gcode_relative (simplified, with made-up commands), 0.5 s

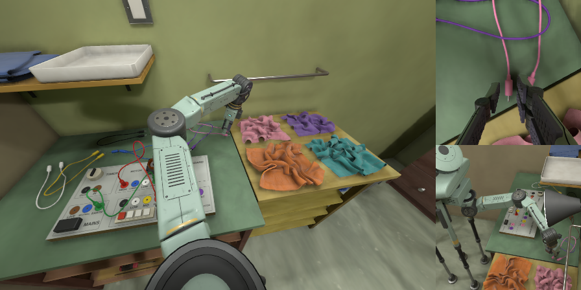R 836 -166 45, 12 21 -97, 87 -49 0, 26. Base. Camera 237 -15 513, 72 -13 -69, -18 -98 0

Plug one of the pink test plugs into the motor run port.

G91 G1 X5.1 Y7.0 Z-8.5 A-3.3 B1.7 C0.4 S20.0
